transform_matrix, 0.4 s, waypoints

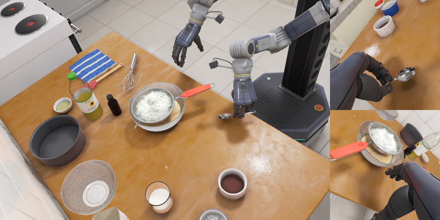R 579 -122 144, 0 0 -100, 100 0 0, 96, tips 15 -12 123, 21 105 124, 4 106 125, -13 106 122, -28 104 102. L 614 162 50, 14 -1 -99, -59 -80 -7, 2, tips 16 -38 125, 24 -55 126, 6 -55 125, -10 -41 60, -22 -40 55. Camera 1116 610 928, -28 -58 -77, -77 61 -18
right matrix: -0.004 1.000 -0.001 0.579 1.000 0.004 -0.003 -0.122 -0.003 -0.001 -1.000 0.144; gripper: 0.096; thumb: 0.015 -0.012 0.123; index: 0.021 0.105 0.124; middle: 0.004 0.106 0.125; ring: -0.013 0.106 0.122; little: -0.028 0.104 0.102
left matrix: 0.793 -0.594 0.136 0.614 -0.598 -0.801 -0.013 0.162 0.116 -0.071 -0.991 0.050; gripper: 0.002; thumb: 0.016 -0.038 0.125; index: 0.024 -0.055 0.126; middle: 0.006 -0.055 0.125; ring: -0.010 -0.041 0.060; little: -0.022 -0.040 0.055

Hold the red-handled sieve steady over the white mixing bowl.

right matrix: -0.116 0.989 0.087 0.579 0.986 0.126 -0.111 -0.119 -0.121 0.073 -0.990 0.143; gripper: 0.062; thumb: 0.015 0.010 0.124; index: 0.021 0.084 0.125; middle: 0.004 0.085 0.125; ring: -0.012 0.085 0.122; little: -0.027 0.090 0.109
left matrix: 0.702 -0.704 0.109 0.641 -0.712 -0.690 0.129 0.188 -0.016 -0.168 -0.986 0.066; gripper: 0.000; thumb: 0.015 -0.045 0.123; index: 0.024 -0.052 0.126; middle: 0.006 -0.051 0.124; little: -0.021 -0.040 0.055
